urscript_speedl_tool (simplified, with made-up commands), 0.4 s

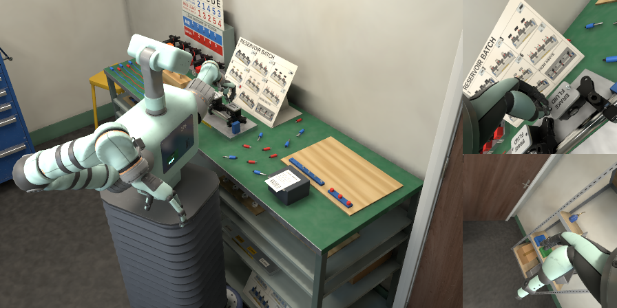R -184 779 811, 0 100 0, 88 0 -47, 81, tips 13 -10 103, 18 89 104, 3 90 105. L -61 1156 1933, -6 100 5, -78 -2 -63, 2, tips 12 -32 105, 20 -48 105, 5 -47 105. Base. Camera 1284, -3 60 80, 100 4 0

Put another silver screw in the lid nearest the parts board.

right: speedl(in_tool([-0.001, 0.000, 0.000, 0.00, 0.00, 0.00]), a=5)
right: rq_move(0)
right: set_thumb([0.000, 0.000, 0.000])
right: set_index([0.000, 0.000, 0.000])
right: set_middle([0.000, 0.000, 0.000])
left: speedl(in_tool([0.001, -0.001, 0.004, 0.00, 0.00, 0.00]), a=5)
left: rq_move(255)
left: set_thumb([0.000, 0.000, 0.000])
left: set_index([0.000, 0.000, 0.000])
left: set_middle([0.000, 0.000, 0.000])
set_base([0.000, 0.000, 0.000])
